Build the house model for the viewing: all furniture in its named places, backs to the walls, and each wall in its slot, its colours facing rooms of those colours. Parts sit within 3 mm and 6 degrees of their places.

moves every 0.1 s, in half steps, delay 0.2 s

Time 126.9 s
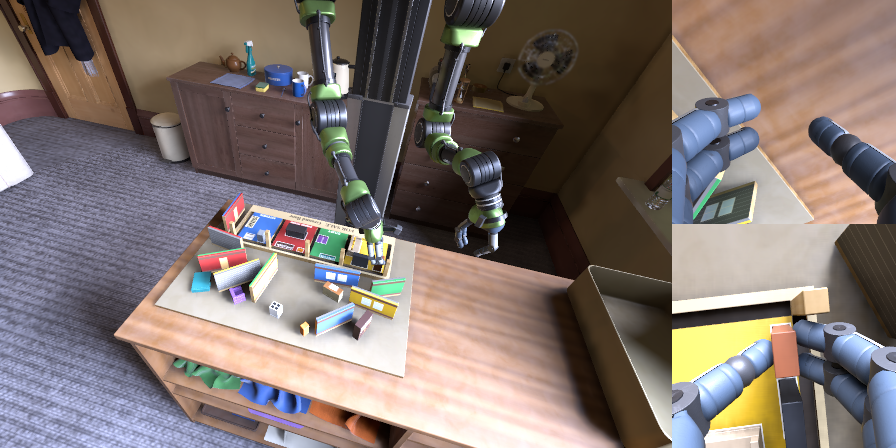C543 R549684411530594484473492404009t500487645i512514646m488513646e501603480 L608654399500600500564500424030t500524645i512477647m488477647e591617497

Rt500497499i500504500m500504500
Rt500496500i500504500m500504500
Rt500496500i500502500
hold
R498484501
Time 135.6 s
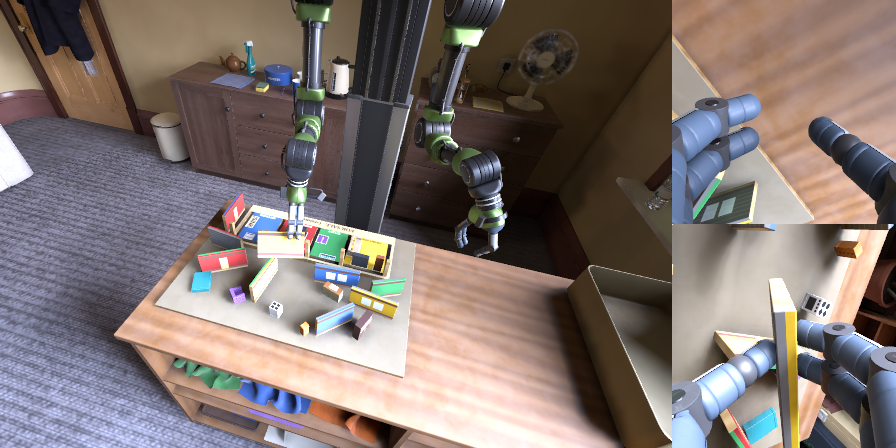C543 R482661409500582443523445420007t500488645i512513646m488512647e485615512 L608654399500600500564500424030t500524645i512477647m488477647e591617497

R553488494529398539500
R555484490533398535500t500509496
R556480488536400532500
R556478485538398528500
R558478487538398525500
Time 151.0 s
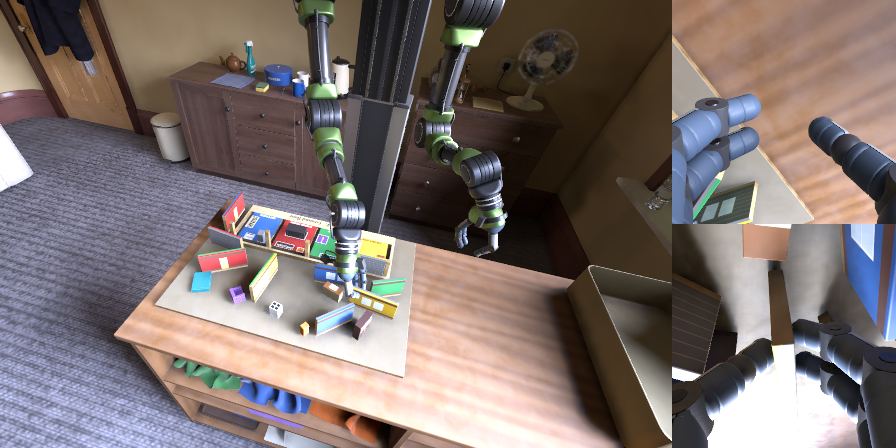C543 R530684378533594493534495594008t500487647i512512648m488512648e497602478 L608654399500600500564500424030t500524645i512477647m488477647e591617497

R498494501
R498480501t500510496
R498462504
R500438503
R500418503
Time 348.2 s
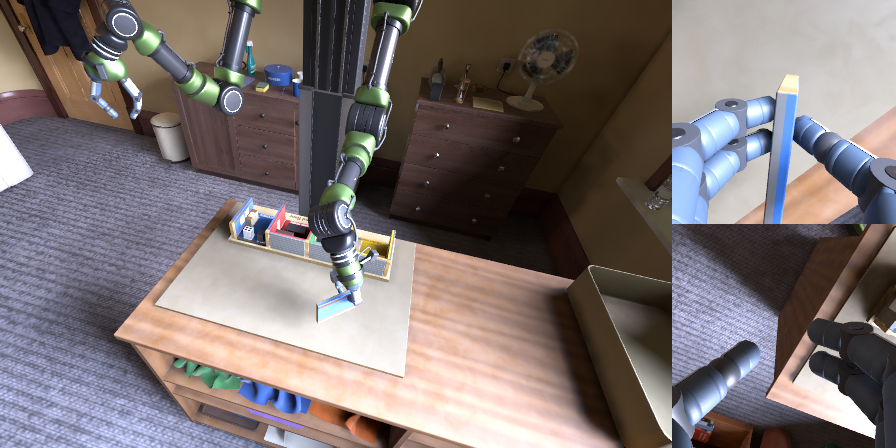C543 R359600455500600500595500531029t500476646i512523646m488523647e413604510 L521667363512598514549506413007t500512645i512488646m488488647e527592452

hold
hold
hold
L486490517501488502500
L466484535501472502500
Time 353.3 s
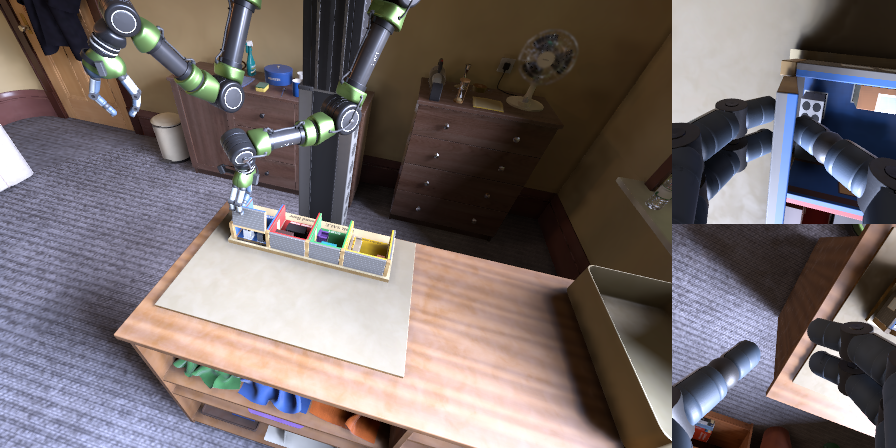C543 R359598455500600500595500531029t500476646i512523646m488523647e413603510 L435666438480596481523524594007t500513645i512488646m488488646e510601485

L497538484524500495500
L499542490517500496500
L502544496
L503538500504500499500
L503528500
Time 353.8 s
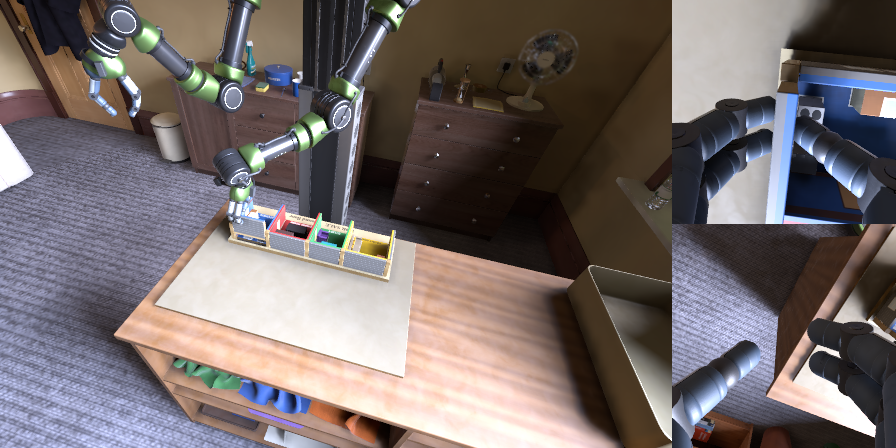C543 R359598455500600500595500531029t500476646i512523646m488523647e413603510 L434673435483598496524508597007t500513645i512488646m488488646e503595475

L504518502
L503514500
L504514502
L504514502
L503510503
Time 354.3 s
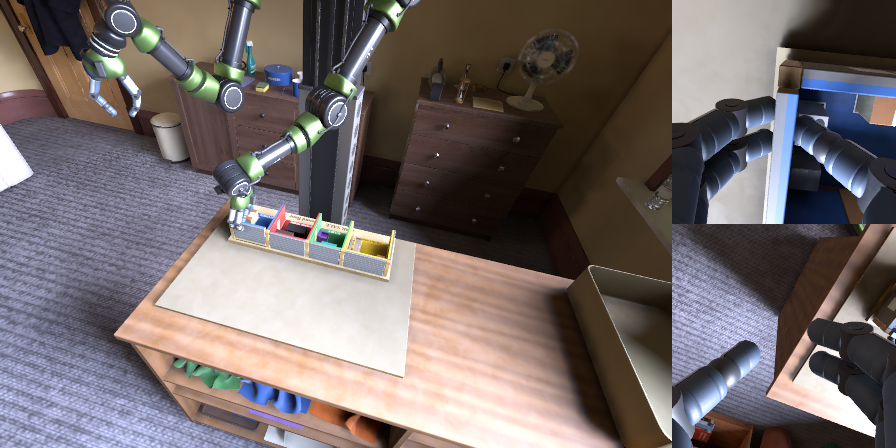C543 R359598455500600500595500531029t500476646i512523646m488523647e413603510 L434679435484599498524506597007t500513645i512488646m488488646e500592472

hold
L501500502
hold
hold
hold
Lt500495498i500504498m500504498
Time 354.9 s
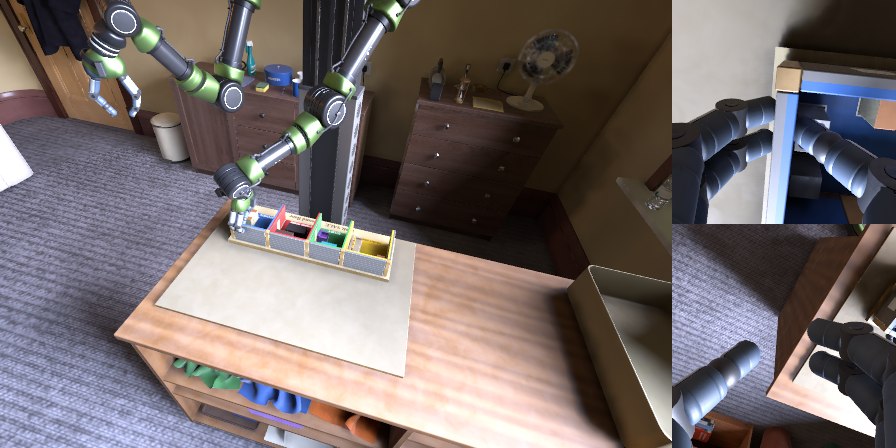C543 R359598455500600500595500531029t500476646i512523646m488523647e413603510 L434682435484599498524506597007t500513645i512488646m488488646e499591471

Lt500499500i500501500m500501500
Lt500502500i500498500m500499500
Lt500503500i500497500m500497500
Lt500504500i500496500m500496500
hold
Lt500503500m500497500
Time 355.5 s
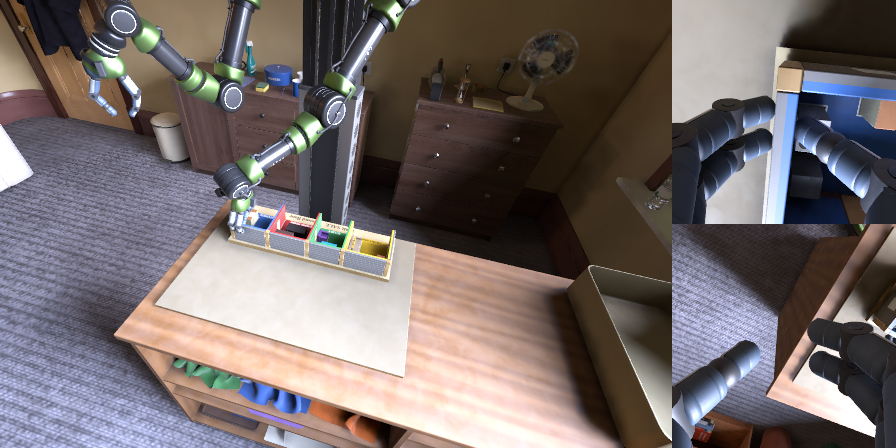C543 R359598455500600500595500531029t500476646i512523646m488523647e413603510 L434682435484599498524506597012t500515645i512486646m488486646e499591471

Li500498500
L504488502498500501500
L504468502497500505500m500499500
L517444498492496509500t500508500i500492500m500492500
L542424493488492513500t500513500i500487500m500487500
L573418484482486516500
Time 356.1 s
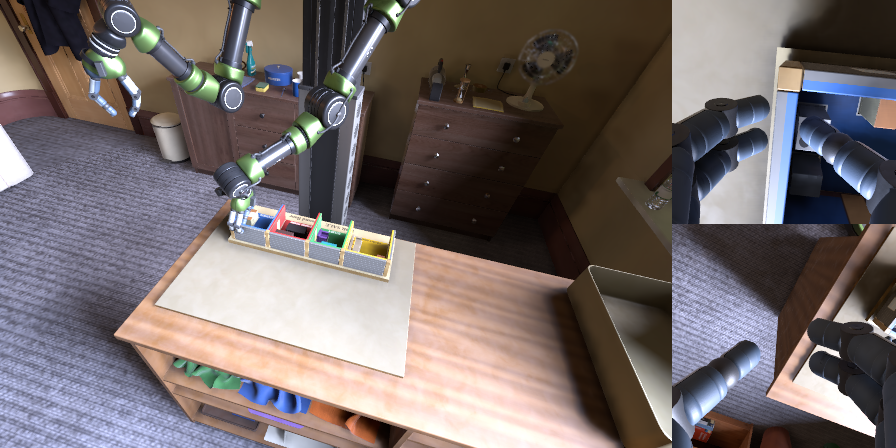C543 R359598455500600500595500531029t500476646i512523646m488523647e413603510 L434680434483598497524507597019t500519645i512482646m488483646e500592472

L611426475478478517500
L638442467475472517500
L654456461475468514500
L662466457478464511500
L663470456480464507500
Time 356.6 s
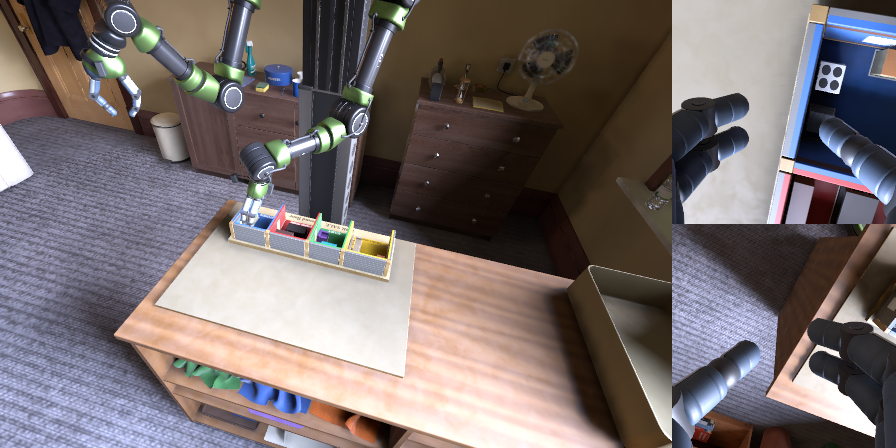C543 R359598455500600500595500531029t500476646i512523646m488523647e413603510 L448666430474595483512521597045t500531645i512470647m488470647e520605486

L662474457483462504500
L660474456484464500500
L660474456486464499500
L660472456487464498500
L660474456489464496500
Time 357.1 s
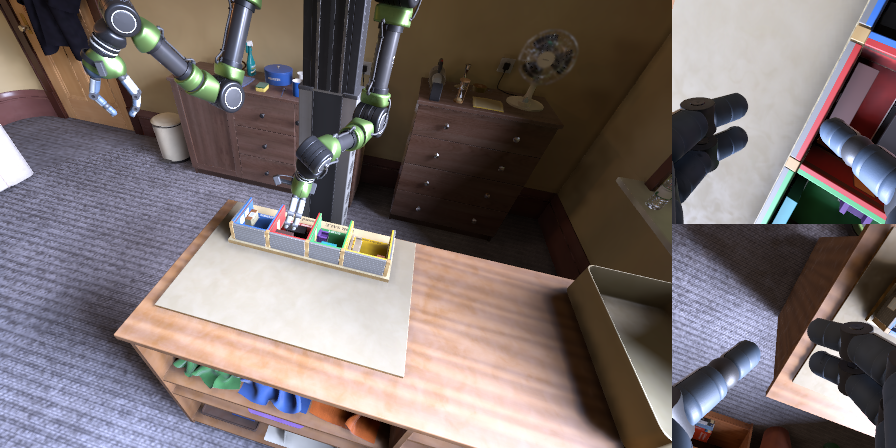C543 R359598455500600500595500531029t500476646i512523646m488523647e413603510 L480660421475590464487534593045t500532645i512470647m488470647e537610500

L659474454489464496500
L659474454489462496500
L661474453487462498500
L661474453485462498500
L660474456483464496500
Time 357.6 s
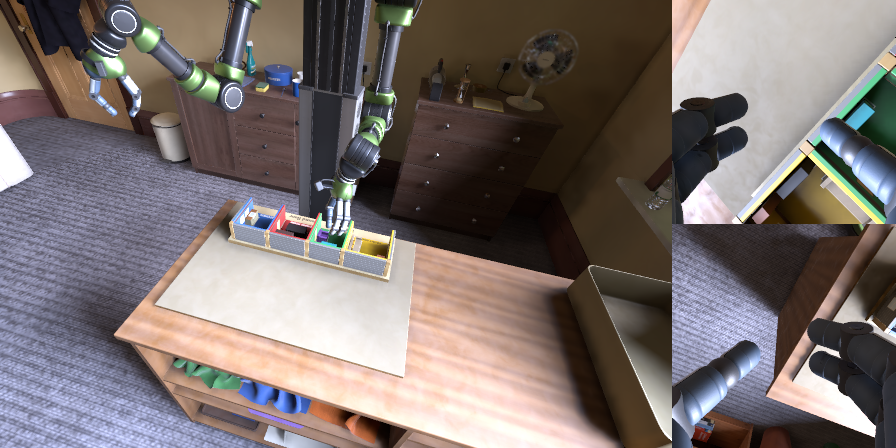C543 R359598455500600500595500531029t500476646i512523646m488523647e413603510 L512654411487587452465541584045t500532645i512469647m488470647e542610507

L658474456482464495500
L653474457482466495500
L642478459483470496500
L621480466485474495500
L590486475489480496500
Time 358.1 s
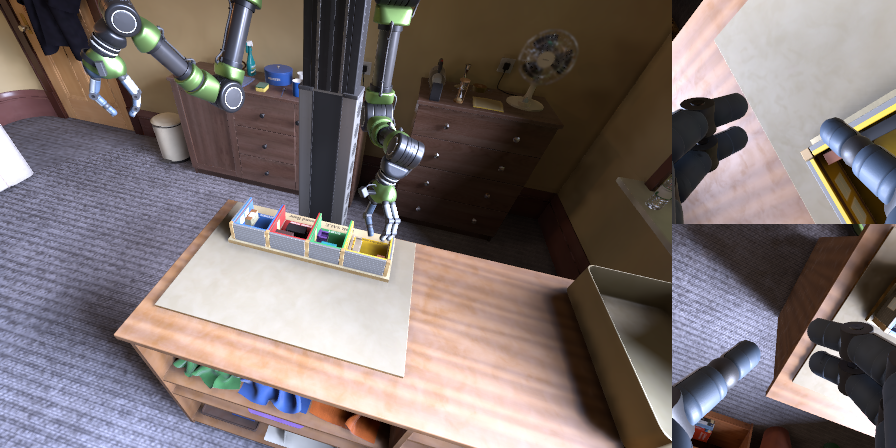C543 R359598455500600500595500531029t500476646i512523646m488523647e413603510 L544649402501581442447550568045t500532645i512469647m488470647e542610507

L555490487
L524494495496494498500
hold
hold
hold
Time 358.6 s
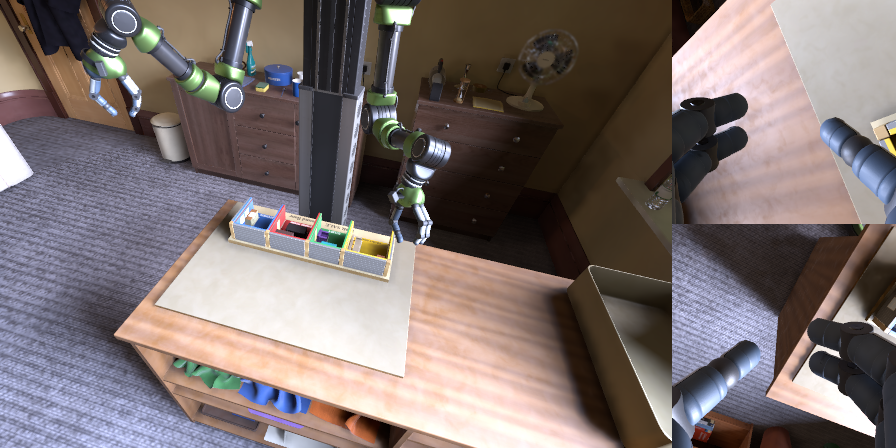C543 R359598455500600500595500531029t500476646i512523646m488523647e413603510 L561646396510577437440555557045t500532645i512469647m488470647e544610503

hold
hold
L500500503
hold
hold
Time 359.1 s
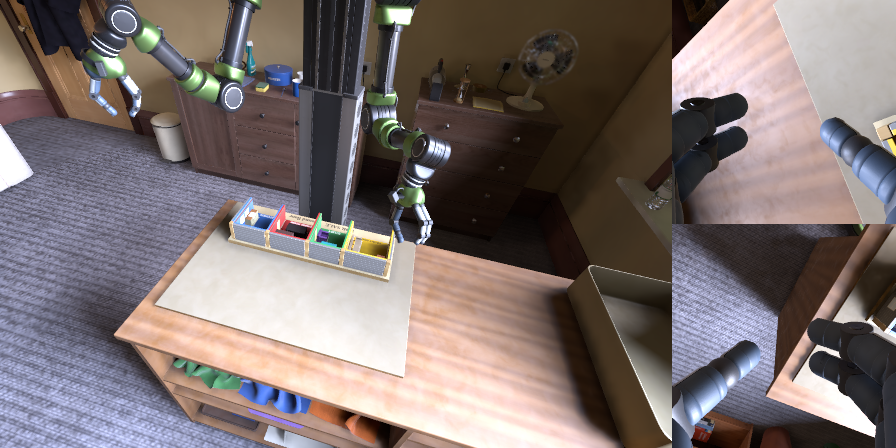C543 R359598455500600500595500531029t500476646i512523646m488523647e413603510 L561646396511576436440556557045t500532645i512469647m488470647e544610504

hold
hold
hold
hold
hold
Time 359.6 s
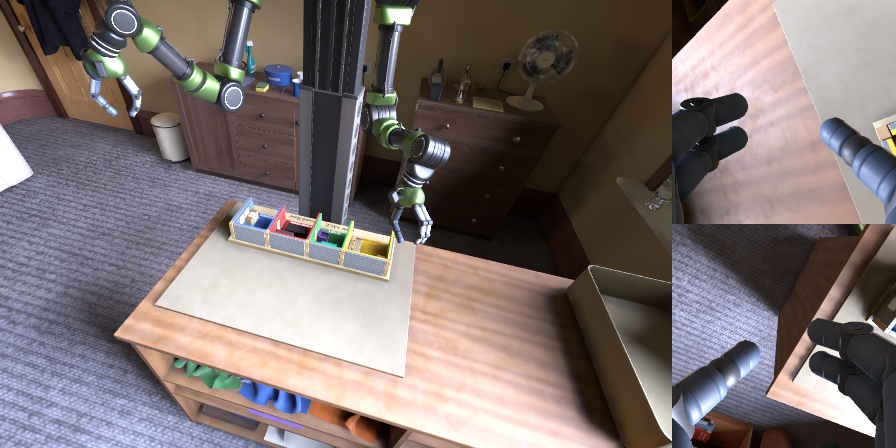C543 R359598455500600500595500531029t500476646i512523646m488523647e413603510 L561646396511576436440556557045t500532645i512469647m488470647e543610504

done
